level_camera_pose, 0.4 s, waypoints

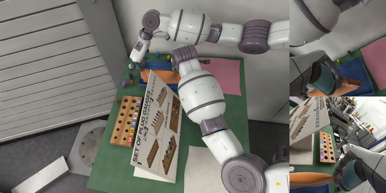R -127 785 680, -6 99 11, -71 4 -70, 0, tips 21 52 151, 31 67 155, 6 62 152. L 58 785 641, -13 99 2, 7 3 -100, 0, tips 22 -51 151, 29 -69 153, 7 -64 153. Base. Camera 945, -12 84 53, 99 14 0
R468696420494599511429504430000t500500500i500500500m500500500 L515696410487599502507503400000t500500500i500500500m500500500 B500500500

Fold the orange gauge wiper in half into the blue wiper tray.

R468695419494599511429504430000t503513495i499488495m500499499 L514695410487599502507503400000t501489496i500507497m500504498
